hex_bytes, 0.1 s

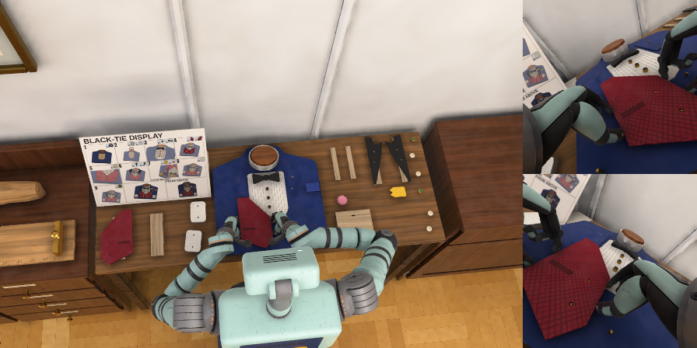R 103 1868 621, -32 95 -2, -10 -2 99, 18, tips 11 18 104, 12 61 105, 6 37 61. L -19 1868 607, 32 95 5, 14 1 -99, 19, tips 10 -17 104, 12 -62 105, 6 -36 60. Base. Camera 2761, 3 91 40, 100 -3 0

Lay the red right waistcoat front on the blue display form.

7F48007FC800800800C528008008008008008008008008007F48007FC800800800C4C800800800800800800800800800800800800
